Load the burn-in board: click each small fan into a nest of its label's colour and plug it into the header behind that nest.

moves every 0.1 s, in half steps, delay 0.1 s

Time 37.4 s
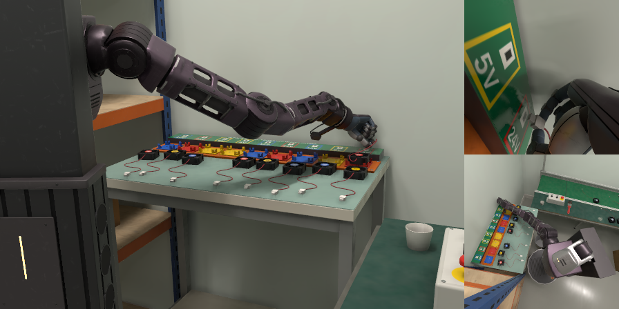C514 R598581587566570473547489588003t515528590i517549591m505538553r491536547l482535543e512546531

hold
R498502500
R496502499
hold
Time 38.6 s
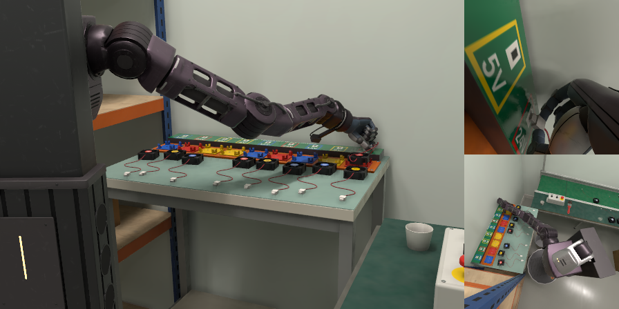C514 R598582587565570472549488586003t514528590i517549591m505538553r491536547l482535543e512546531

R492498500
R492496500
R491494502
R489494502
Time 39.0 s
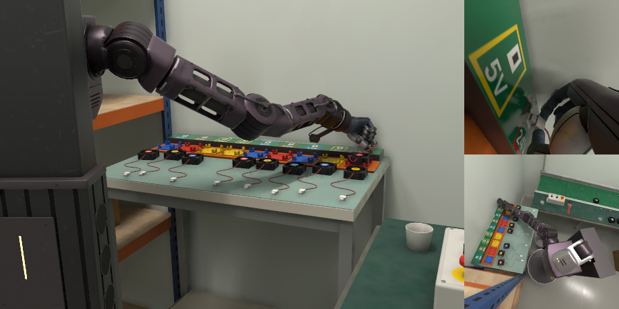C514 R597582587565570472549488586003t514528590i517549591m505538553r491536547l482535543e512547531

R489496502
R489496502
R489498504
R489498504
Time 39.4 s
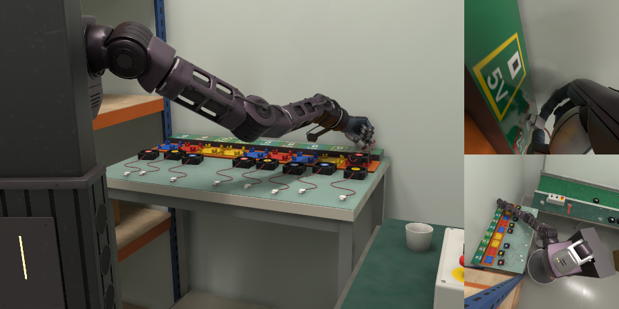C514 R596581588566570472549488586003t514528590i517549591m505538553r491536547l482535543e511548530

hold
R496500499
hold
R498502500
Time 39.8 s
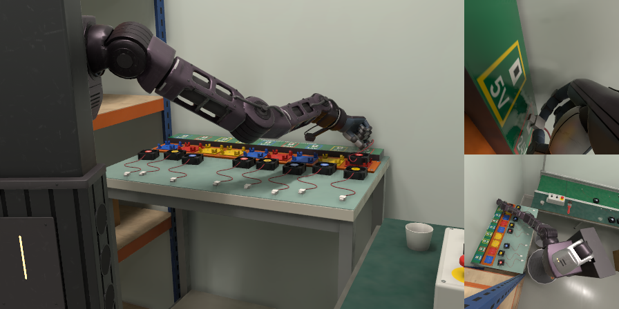C514 R595582588565570472549488586003t514528590i517549591m505538553r491536547l482535543e511549530

hold
hold
hold
R498494498
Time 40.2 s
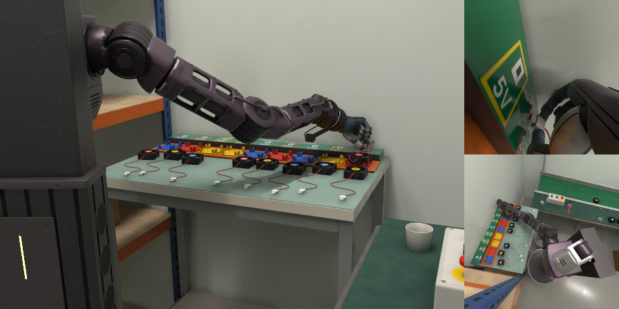C514 R595582588565570472549488586003t514528590i517549591m505538553r491536547l482535543e511549530

R500492498
R512490492
R521492488502504498500
R518494489
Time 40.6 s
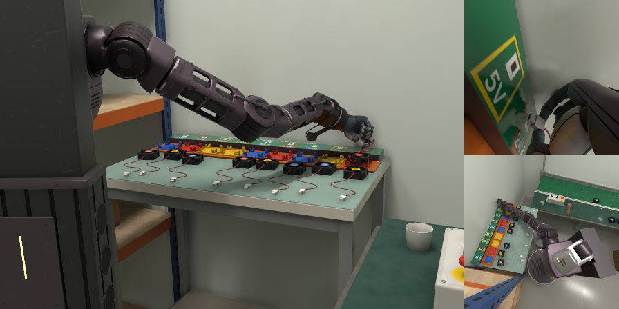C514 R597581587565570472550488586003t514528590i517549591m505538553r491536547l482535543e512547530

hold
hold
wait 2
R498500500
R498502500
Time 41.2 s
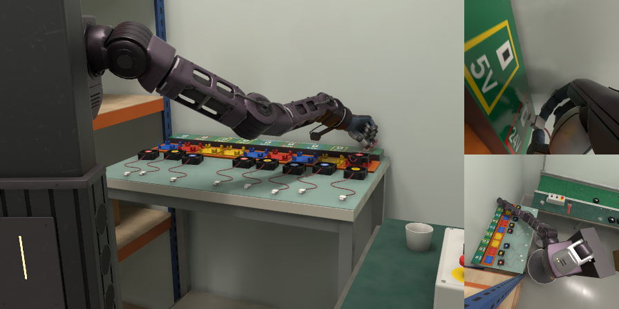C514 R598580587565570472551487585003t514528590i517549591m505538553r491536547l482535543e512546531

R498504500
R498504500
hold
R496502499
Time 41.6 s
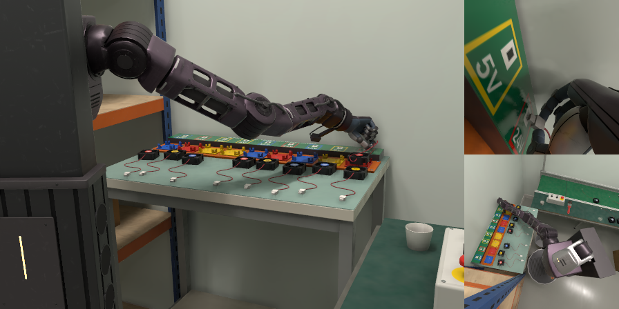C514 R599582587565570472551487585003t514528590i517549591m505538553r491536547l482535543e512546531

hold
R496500499
R496498501
hold
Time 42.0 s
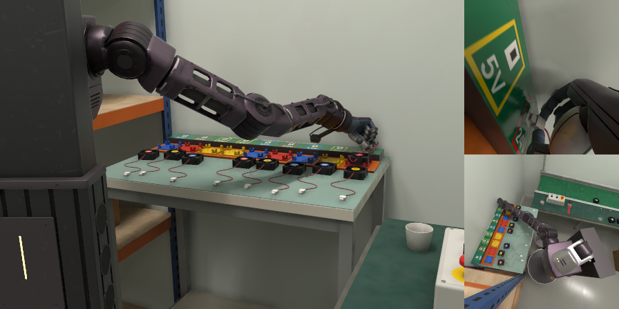C514 R598582587565570472551487585003t514528590i517549591m505538553r491536547l482535543e512547531

hold
hold
R494500499
R492502500
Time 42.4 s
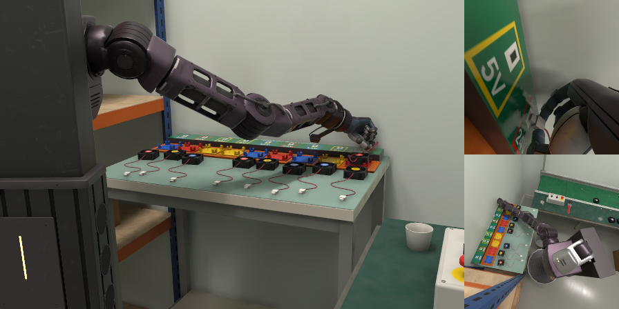C514 R598582587565570472551487585003t514528590i517549591m505538553r491536547l482535543e511547531

R491500502
R491498502
R491496502
R491494502
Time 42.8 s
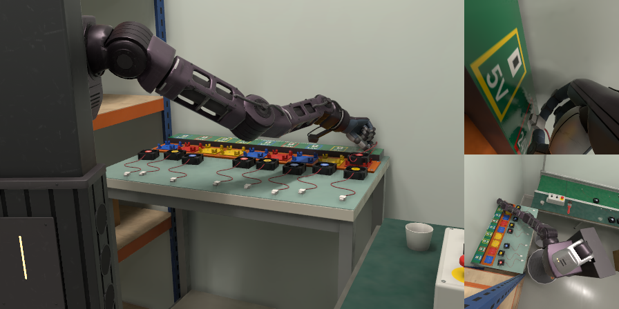C514 R597582587565570472551487585003t514528590i517549591m505538553r491536547l482535543e511548531

R489494502
R489496502
R489498502
R491500502
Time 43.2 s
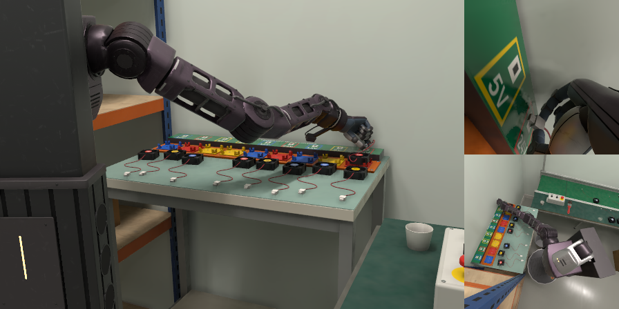C514 R595581588565570472551487585003t514528590i517549591m505538553r491536547l482535543e511549530

hold
R498500500
hold
R498500500
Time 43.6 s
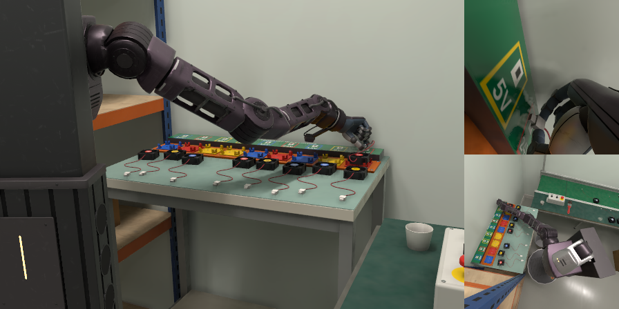C514 R595582588565570472551487585003t514528590i517549591m505538553r491536547l482535543e510549530

R498500500
hold
hold
hold
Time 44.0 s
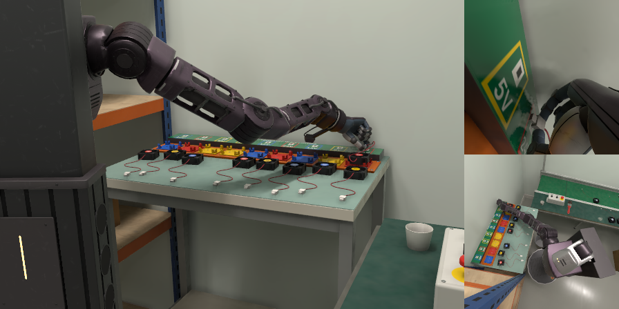C514 R595582588565570472551487585003t514528590i517549591m505538553r491536547l482535543e510549530

R498494498
R501492496
R512490492500502498500
R523492488502504498500
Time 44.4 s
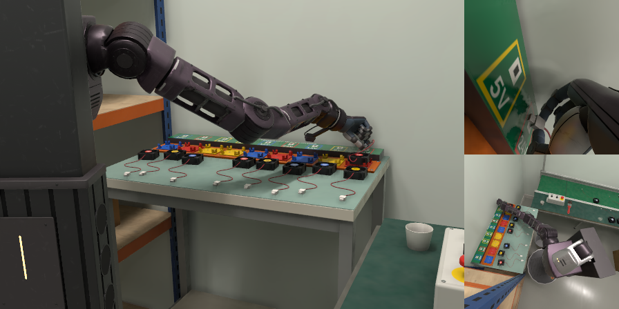C514 R596581587565570472551487585003t514528590i517549591m505538553r491536547l482535543e511548530

R518494491
hold
hold
hold
R498498498
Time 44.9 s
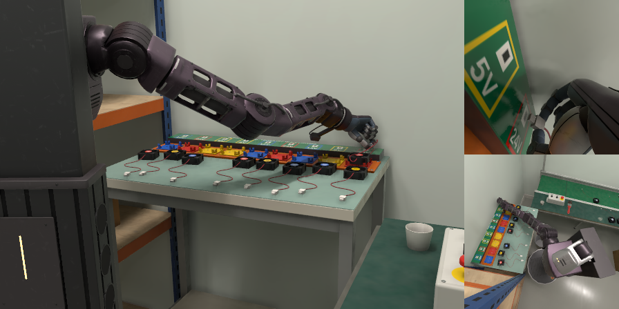C514 R598581586565570471552486584003t514528590i517549591m505538553r491536547l482535543e512547531

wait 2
R496500499
R496502499
R496504499
R498504500
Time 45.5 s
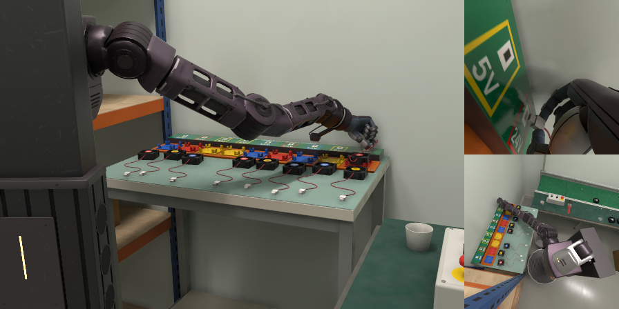C514 R598581586565570471552486584003t514528590i517549591m505538553r491536547l482535543e511547531

hold
R496500501
R494500501
hold
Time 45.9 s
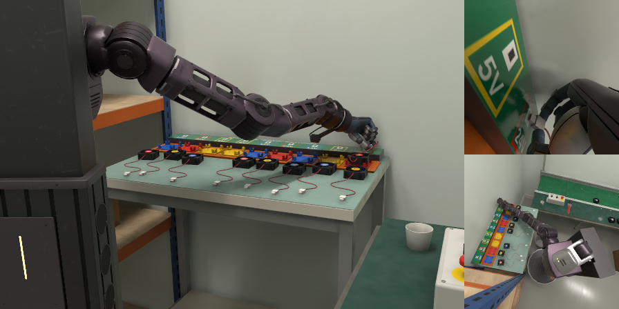C514 R598582587565570471552486584003t514528590i517549591m505538553r491536547l482535543e511547531

hold
hold
R494500501
R490502500
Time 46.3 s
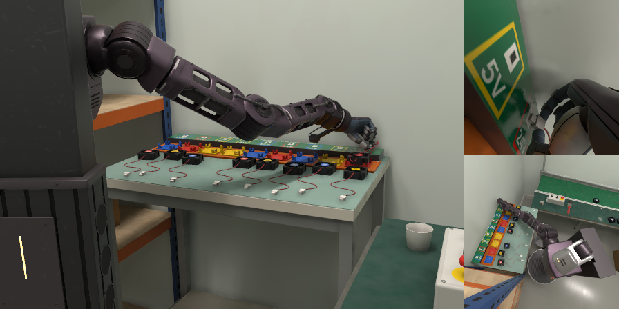C514 R598582587565570471552486584003t514528590i517549591m505538553r491536547l482535543e511547531

R490500500
R492498500
R491496502
R491496502t502505498i499495498
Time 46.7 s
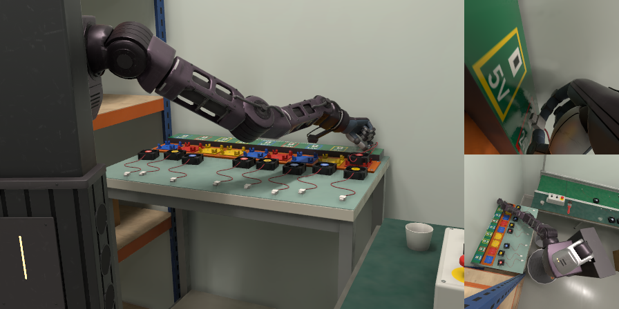C514 R597582587565570471552486584003t514528590i517549591m505538553r491536547l482535543e511548531

R491496502
R491496502
R491498502
R491500502
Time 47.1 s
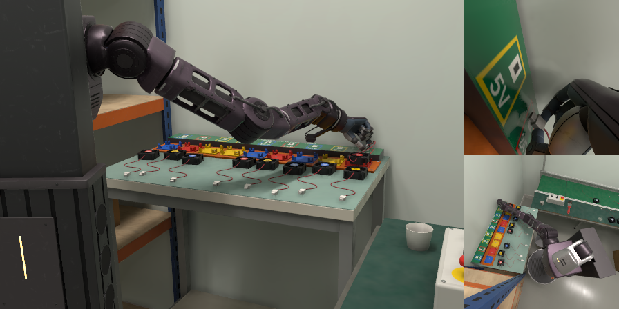C514 R595582588565570471552486584003t515528590i515549592m505538553r491536547l482535543e510549530

hold
hold
R498500500
R498502500
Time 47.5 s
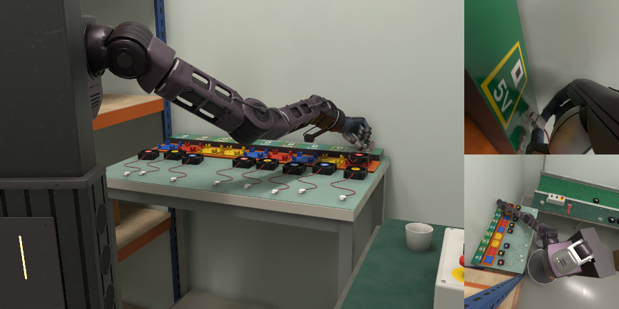C514 R595582588565570471552486584003t515528590i515549592m505538553r491536547l482535543e510549530

Rt500504498r500500501
hold
hold
R498494498
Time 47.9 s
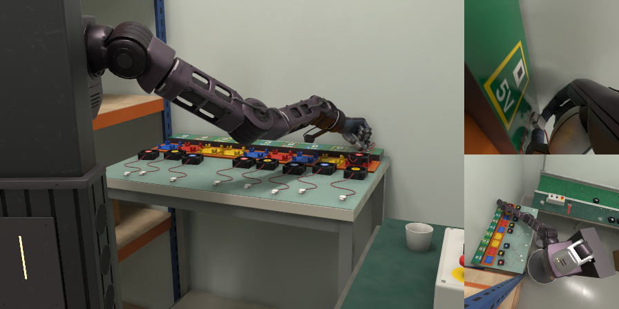C514 R595582588565570471552486584003t515528590i515549592m505538553r491536547l482535543e510549530

R501492496498498502500
R512490492491492504500
R523492488487486505500
R520494490491488504500
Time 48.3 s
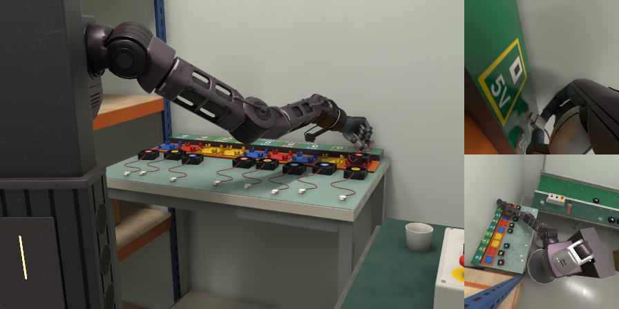C514 R596581587565570471549490586003t515528590i515549592m505538553r491536548l482535543e512546530

hold
hold
R496496501500500500500t499504499i501494497
hold
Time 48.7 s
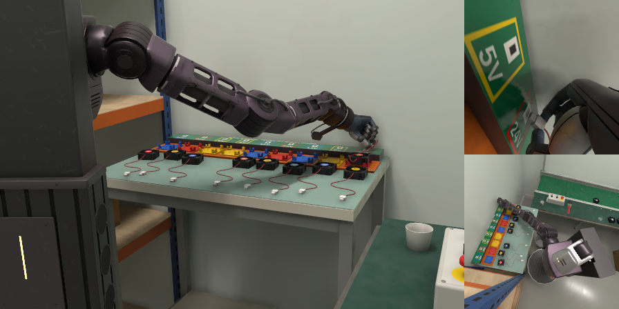C514 R598581586565570472546494589003t515528590i515549592m505538553r491536548l482535543e513545530

hold
R498498502496498491500
R500498502493496484500
R500502502493498486500
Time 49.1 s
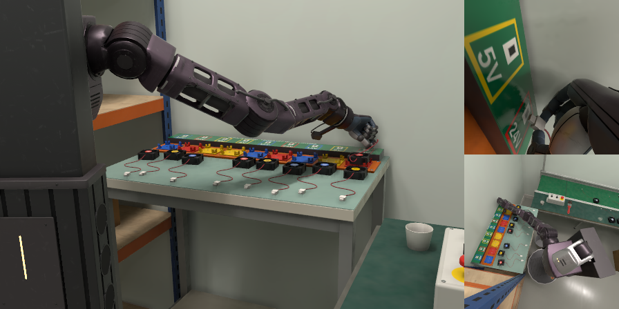C514 R599581587568568471545494589003t514527590i515548592m505538553r491536548l482535543e513546530

R498504500
hold
R496502499
hold
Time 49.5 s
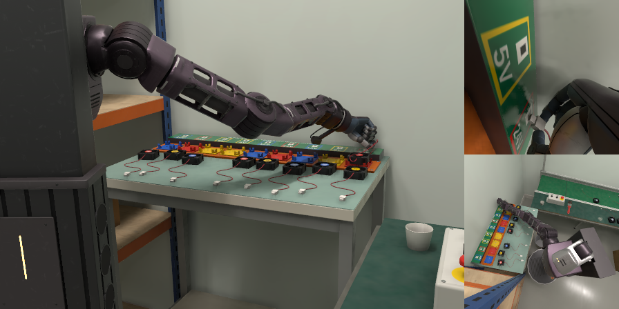C514 R599581587571564469544494589003t514527590i515548592m505538553r491536548l482535543e512546531

R496500501
hold
hold
hold
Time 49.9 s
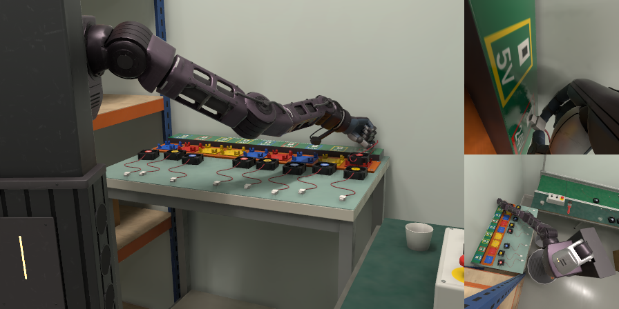C514 R598582587570564469544494589003t513527590i515548592m505538553r491536548l482535543e512546531

R498496498
R498494498
R498494498
hold
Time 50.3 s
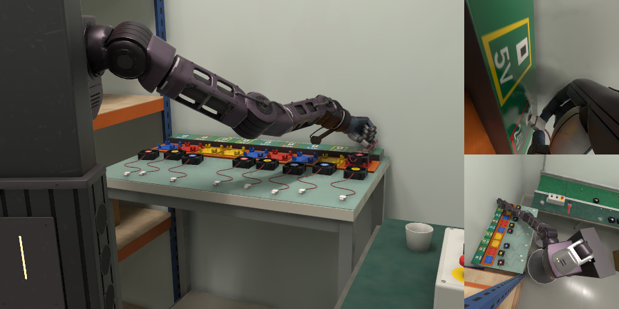C514 R599581587570564470544494589003t513527590i515548592m505538553r491536548l482535543e512546531

hold
hold
R496496499504502499500
R496496501507504497500
R496498501507504497500
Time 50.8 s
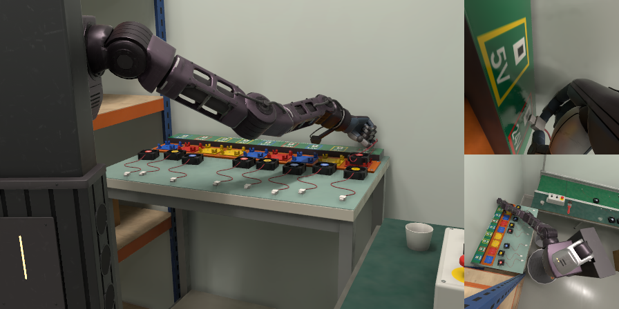C514 R598581587570564470545491589003t513527590i515548592m505538553r491536548l482535543e512547531

R498502500
R498502500
R498502500
R496500499
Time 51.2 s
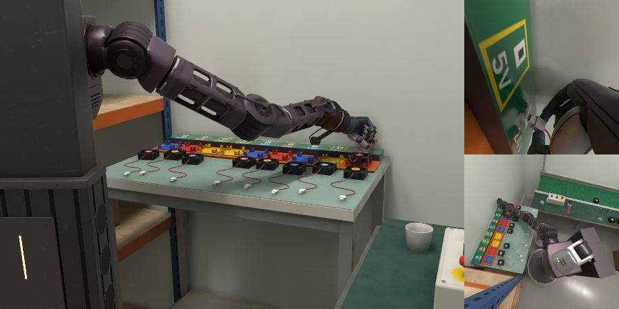C514 R598581587571564471546490588003t513527590i515548592m505538553r491536548l482535543e511547531

R494500499
hold
hold
hold
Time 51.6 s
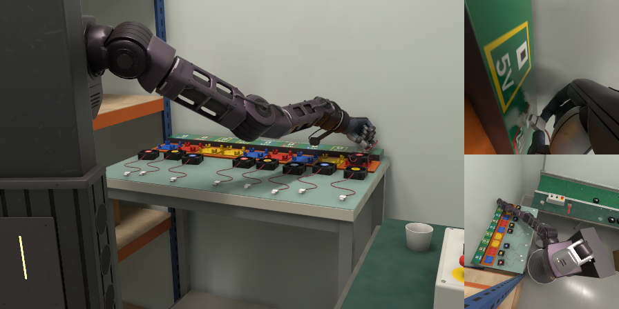C514 R598581587571564470546490588003t513527590i515548592m505538553r491536548l482535543e511548531

R500498500
R500496500500502498500
R500496500502502498500
R498500500
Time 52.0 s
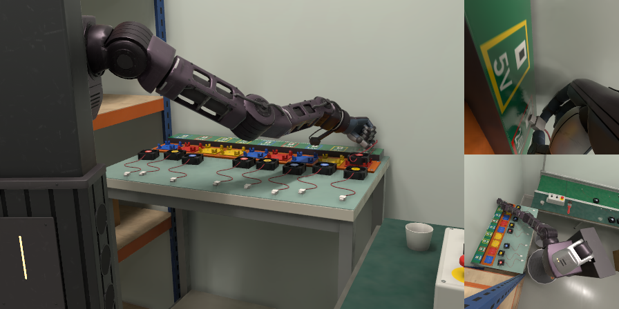C514 R598581587571564470547489588003t513527590i515548592m505538553r491536548l482535543e511547531

hold
R496502499
hold
R496502501
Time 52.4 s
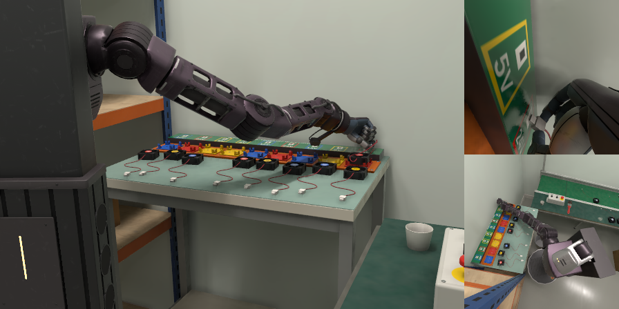C514 R598582587571564471547489588003t513527590i515548592m505538553r491536548l482535543e511547531

hold
Rt501506498i502493497r500501499
Ri502493496
Rt501507497
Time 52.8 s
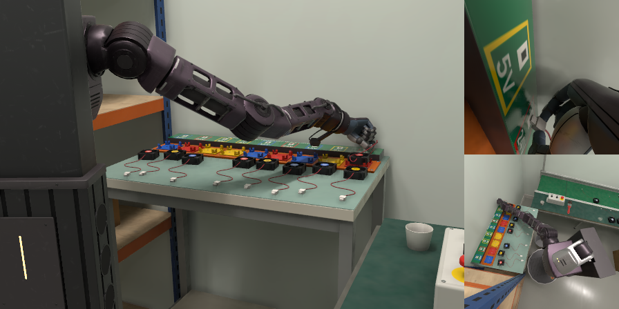C514 R599582587571564471547489588003t513528590i516548592m505538553r492536547l482535543e511547531

hold
R494500501
R492500500500500498500
R491500502502500498500
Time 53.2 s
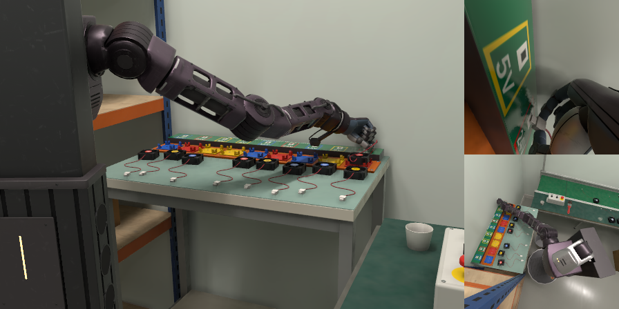C514 R598582587571564471547488588002t512528590i517549592m505538553r492536547l482535542e511548531

R491500502
R489498504500500500500
R487498504
R487498504
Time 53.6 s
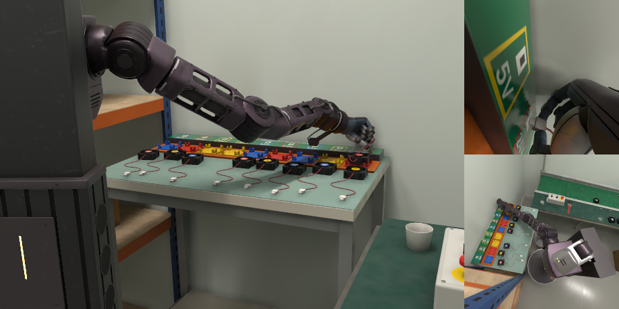C514 R597581588571564471547488587002t512528590i517549592m505538553r492536547l482535542e511548531

R489500502t503506498i500492495
R489500502
R489500504
R489500504
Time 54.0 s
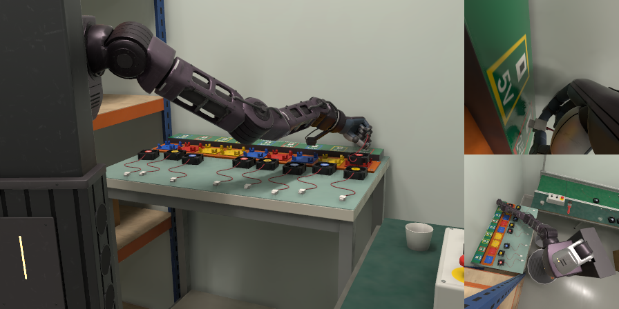C514 R596581588571564471547488587003t512528590i515548592m505538553r492536547l482535542e510549530

R493502503
R496504499
R498504500
hold
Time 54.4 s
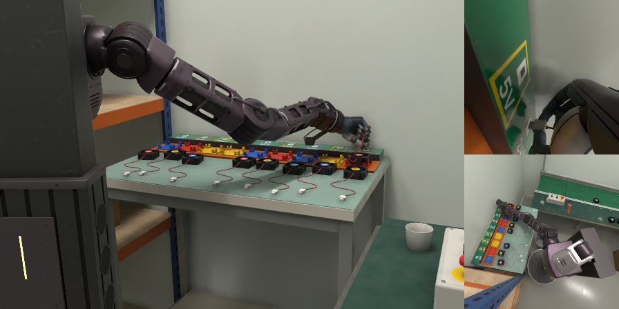C514 R595581589571564471547487587003t512528590i515549592m505538553r492536547l482535542e510550530

R498504500498500502500
hold
hold
R500502498508500510500t503509496i502490494l500500501
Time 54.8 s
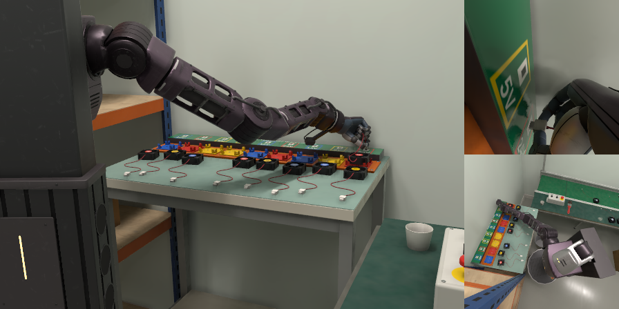C514 R595581589571564470547489588003t512528590i515549592m505538553r492536547l482535542e510549531

R502502498513502519500t505517491i504484488m500500501r500499501
R500502498511502516500t506524484i506478481
hold
R498502500502500502500t506525484i506477481r500500499
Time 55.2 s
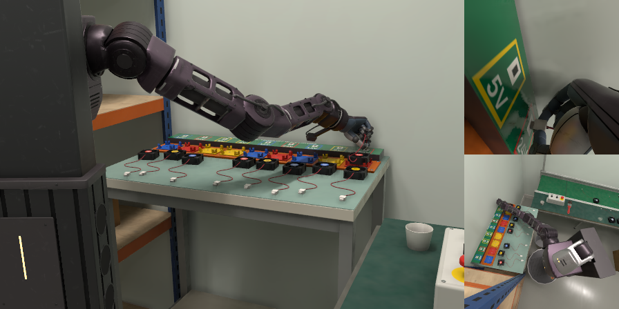C514 R596582588564572474549487586002t512528590i515548591m505538554r492536548l481535543e511548531

R498504500m500500499r500501499
R496510499502500498500l500500499
R496514501
R496516501502500498500
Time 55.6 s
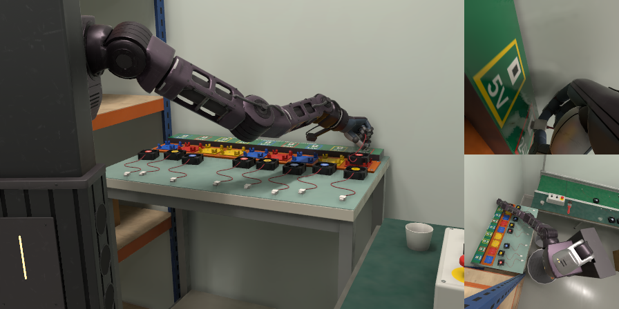C514 R595583588565572475549486586002t512529590i515549592m505538553r492536547l481535543e511548530

R496514501504500499500
R496516501
R496516501
hold
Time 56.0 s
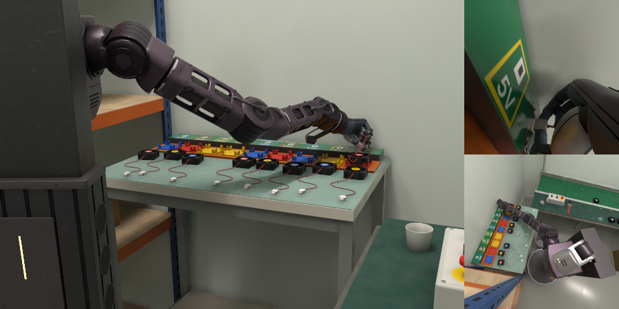C514 R595583588566572477548484586001t511529590i515549592m505538553r492536547l481535542e511549530

Rt507524483
R498510500
R498506500
R498504500
R498504500500500500500
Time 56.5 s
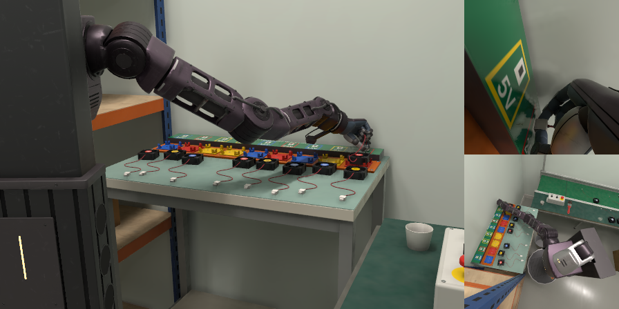C514 R595583588565572477548484586001t511530590i515549592m505538553r492536547l481535542e511549530

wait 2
R498502502t507522485i506477482m500500501l500500501
R498500502t505513493i503487491m500499504r500500502
R498498502498500502500t503500499i500500498m500501506r500497505l501499504
R496498501t503495500i499505499m500499508r500498507l501498506
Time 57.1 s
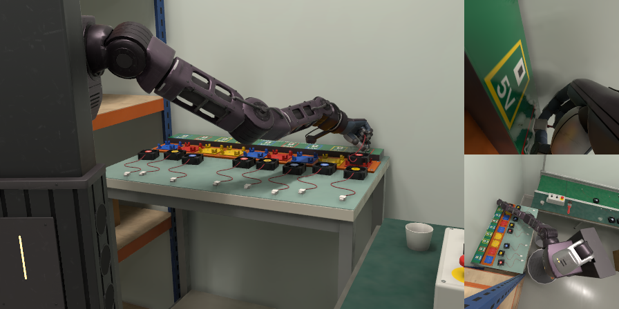C514 R595583589565572476549485586002t512529590i515549592m506537556r492535549l481534544e511549530

R496496501t503495501i499506500m500498504
R496492501t503495501i499505500m500499503r500500504l500499503
R498480500i500502500m500501502
R496466501t501499500l500500501
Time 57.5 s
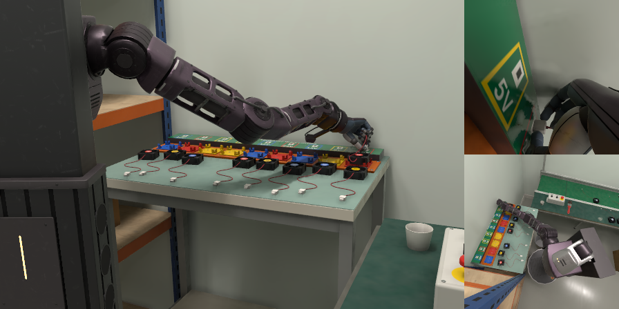C514 R595582589565572476549485586009t515523591i515554591m506536561r492534555l482533549e511549529

R485456503t500501500
R474456505t499501500
R479470504t499501500
hold
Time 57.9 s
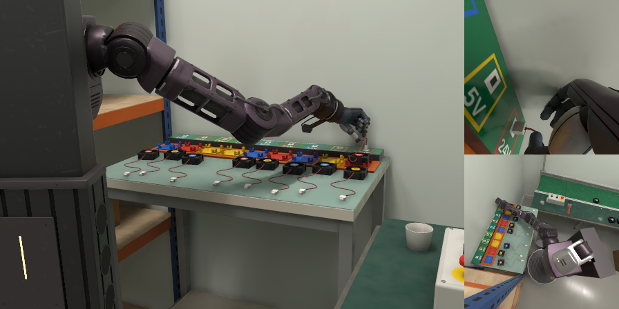C514 R592574590565572476548485586010t515524591i515555591m506537563r492534556l482533550e512549527

Ri500499500
hold
hold
R496494499
R496482499e500488502
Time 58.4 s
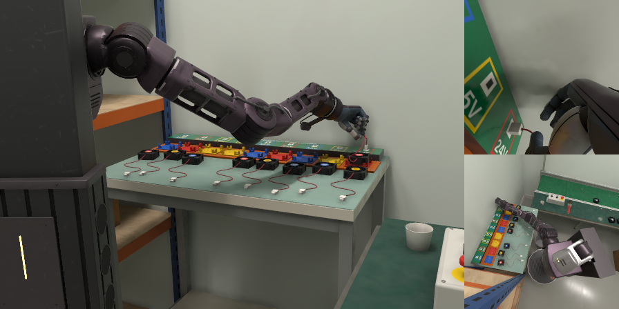C514 R591574590565572476549485586009t515524591i515554591m506537563r492534556l482533550e512549527

R498468500e500470502
R498452500e500456502
R498444498e502452500
R498446500e502454500
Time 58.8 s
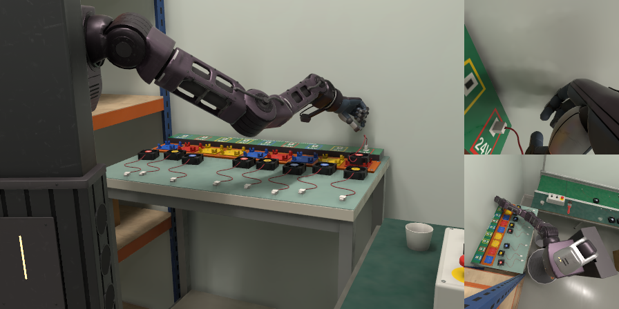C514 R591565590565572476549485586009t515524591i515554591m506537563r492534556l482533550e512541527

R498456500e500458500
R498462500e500460500
R498462500e500460500
R498460500e500460500
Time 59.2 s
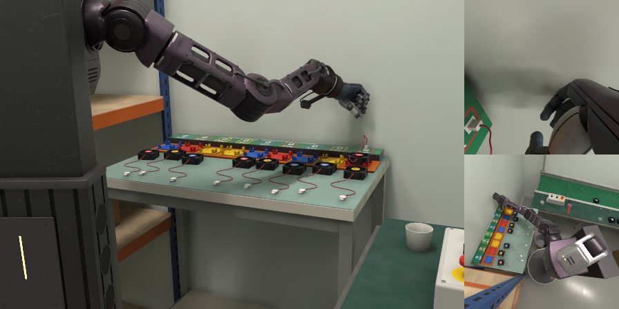C514 R592557590565572476549485586009t515524591i515554591m506537563r492534556l482533550e512533527

R496458499e500460502
R496458499e500458500
R498460500e498458502
R498470498e497462504
